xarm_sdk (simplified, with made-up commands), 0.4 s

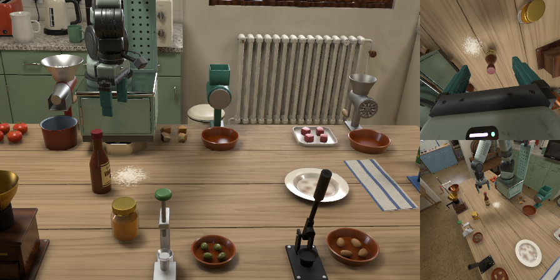R 338 36 296, 0 0 -100, 97 -26 0, 94. Camera 1528 221 792, -89 6 -45, 5 100 3
arm.set_servo_cartesian([338.5, 36.3, 295.8, -179.9, -0.1, 74.9])
arm.set_gripper_position(850)

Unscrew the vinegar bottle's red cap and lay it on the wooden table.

arm.set_servo_cartesian([320.4, -6.9, 272.1, -179.9, -0.3, 32.9])
